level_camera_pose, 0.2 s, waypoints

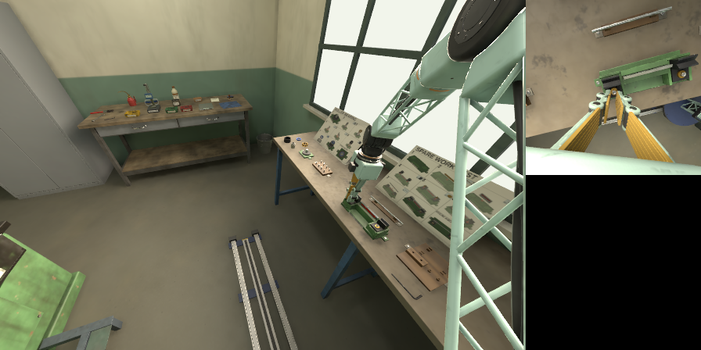R 450 652 628, 0 100 0, -8 0 -100, 13. Base. Camera 728, 0 63 78, 100 0 0
R612663407500600500492500400013 B500500500

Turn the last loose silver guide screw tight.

R613663406500600500528500404013
